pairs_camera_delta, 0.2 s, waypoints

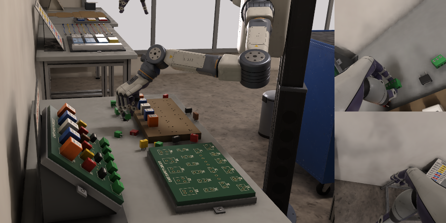R -153 -458 1888, -4 94 34, -99 -9 15, 96, tips 15 -12 123, 21 106 124, 4 106 125, -13 107 122, -28 104 102. L -138 5 1431, -4 94 34, 93 -9 35, 4, tips 15 -34 124, 16 -61 125, 6 -44 68, -10 -40 60, -21 -40 54. Base. Camera 554, 4 -94 -35

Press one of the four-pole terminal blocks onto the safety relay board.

R: position x=+0 y=+0 z=+0 | L: position x=+23 y=-18 z=-34 rotation rx=+0.0 ry=+0.5 rz=+0.2 grip=-4 thumb thumb_x=+2 thumb_y=-14 thumb_z=-5 index index_x=+2 index_y=+15 index_z=-5 middle middle_x=+0 middle_y=+0 middle_z=-2 ring ring_x=+0 ring_y=-1 ring_z=-2 little little_x=+0 little_y=+0 little_z=-1 | base forward=+0 left=+0 turn_left=+0.0
